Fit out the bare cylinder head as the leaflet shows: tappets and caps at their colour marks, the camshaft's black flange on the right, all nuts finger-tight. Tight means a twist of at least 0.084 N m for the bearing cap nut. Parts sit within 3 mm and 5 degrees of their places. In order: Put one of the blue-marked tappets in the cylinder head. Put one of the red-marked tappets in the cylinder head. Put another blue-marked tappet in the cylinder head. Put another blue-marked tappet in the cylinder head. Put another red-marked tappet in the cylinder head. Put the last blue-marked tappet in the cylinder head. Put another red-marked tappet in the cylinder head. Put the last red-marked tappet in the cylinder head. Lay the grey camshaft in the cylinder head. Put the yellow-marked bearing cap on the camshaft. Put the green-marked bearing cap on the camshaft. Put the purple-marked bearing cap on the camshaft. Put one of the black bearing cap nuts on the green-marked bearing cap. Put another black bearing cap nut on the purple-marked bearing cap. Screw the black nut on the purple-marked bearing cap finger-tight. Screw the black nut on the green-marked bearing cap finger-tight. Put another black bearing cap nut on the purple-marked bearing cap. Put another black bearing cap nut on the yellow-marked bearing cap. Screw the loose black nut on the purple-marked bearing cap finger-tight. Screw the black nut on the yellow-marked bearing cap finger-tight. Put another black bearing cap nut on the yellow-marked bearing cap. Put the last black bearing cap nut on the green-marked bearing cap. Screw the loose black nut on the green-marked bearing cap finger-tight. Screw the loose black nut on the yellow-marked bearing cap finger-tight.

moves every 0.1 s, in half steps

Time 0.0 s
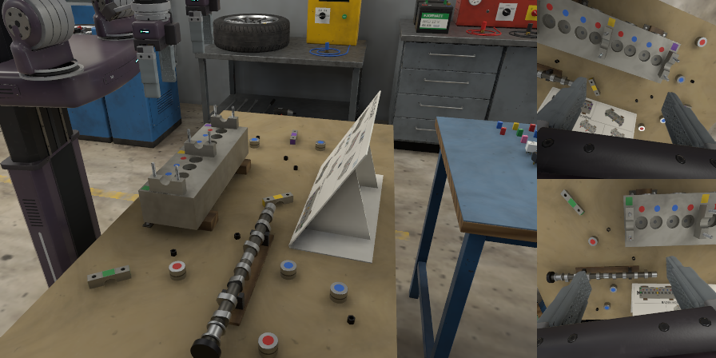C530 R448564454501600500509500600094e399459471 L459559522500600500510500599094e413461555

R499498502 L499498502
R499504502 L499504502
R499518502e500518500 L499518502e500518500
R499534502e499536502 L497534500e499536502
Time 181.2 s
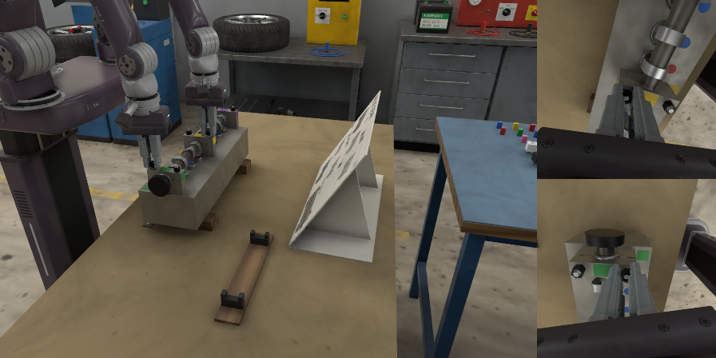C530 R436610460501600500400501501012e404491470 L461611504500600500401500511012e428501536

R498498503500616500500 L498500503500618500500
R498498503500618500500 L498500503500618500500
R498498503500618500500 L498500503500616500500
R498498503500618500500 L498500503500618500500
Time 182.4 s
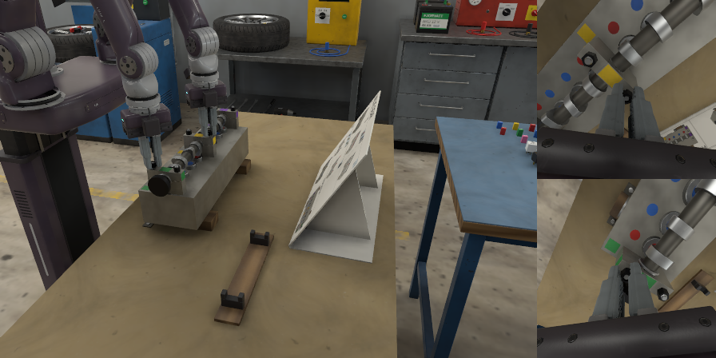C530 R436610460501600500592500540012e404491470 L461611505500600500596500529012e428501536

R498498503500618500500 L499498504501616498500
R498498503500618500500 L499498504501616498500
R498498503500616500500 L499498504500618500500
R498498503500616500500 L499498504500618500500
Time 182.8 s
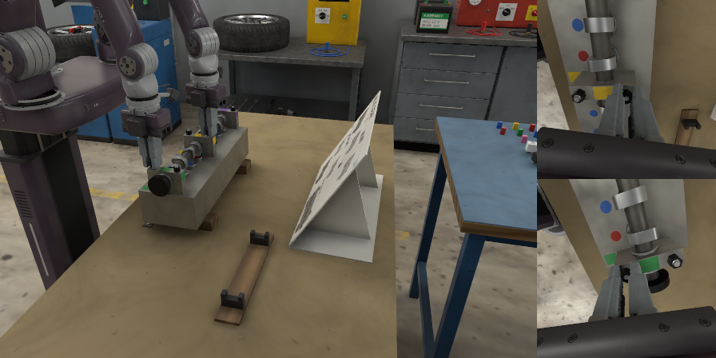C530 R436610460501600500590499456012e404491470 L461611505500600500584500446012e428501536

R498498503500618500500 L499498504501618498500
R498498503500618500500 L500498503501618498500
R498498503500618500500 L500498503500618500500
R498498503500592500500 L500498503500590500500
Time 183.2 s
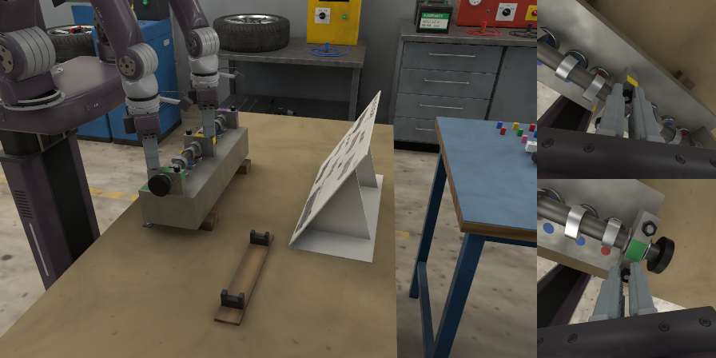C530 R436611460501600500523500403012e404491470 L461611504500600500512500401012e428501536

R498498503500544500500 L500498503498544499500
hold
hold
hold
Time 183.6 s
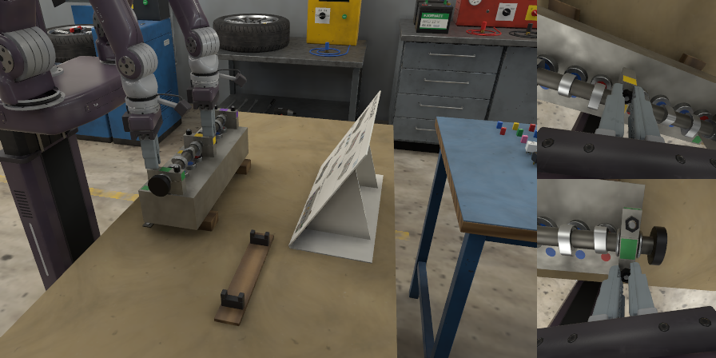C530 R436611460501600500503500400012e404491470 L461611504500600500492500400012e428501536

R498498503500500500510 L500498503501500498510
hold
hold
hold
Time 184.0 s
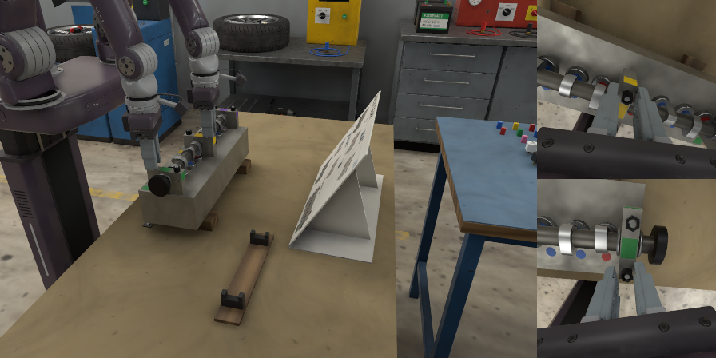C530 R436611460501600500503500400022e404491470 L461611505501600500492500400022e428501536

R500498500500472500500 L499498502500472500500
R499498502500426500500 L498498503500426500500
R499498502500396500500 L498498503498394499500
R499498502498384499500 L499498502498384499500
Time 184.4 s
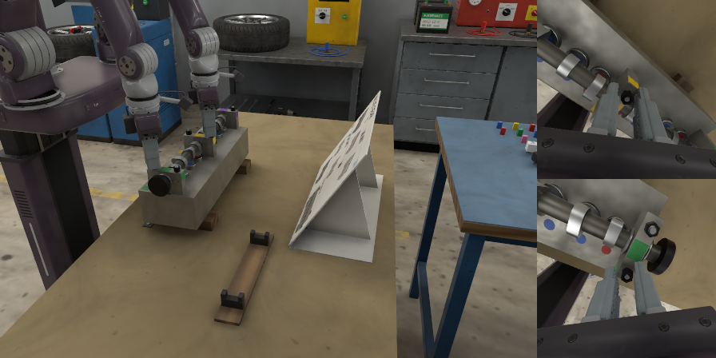C530 R436610460501600500547500412022e404491470 L461611505501600500537500407022e427501536

R499498502498382499500 L498498503500384500500
R499498502500382500500 L498500503500382500500
R499498502500384500500 L497500500500382500500
R499498502500384500500 L497498500499384502500
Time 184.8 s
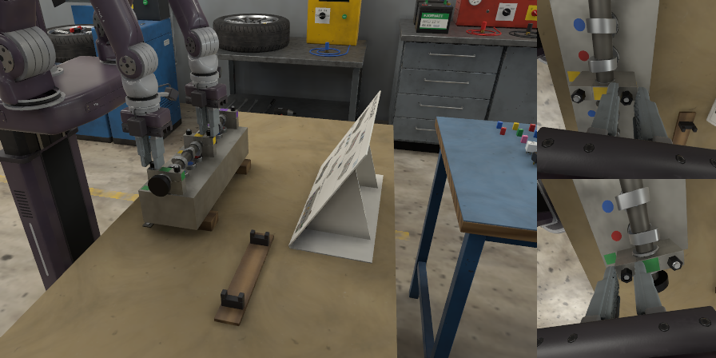C530 R436610460501600500598499479022e404491470 L461611505501600500595499469022e427501536

R499498502500382500500 L499498502500382500500
R499498502500382500500 L498498503500382500500
R499498502500382500500 L497498500500384500500
R498498503500382500500 L499498502500382500500
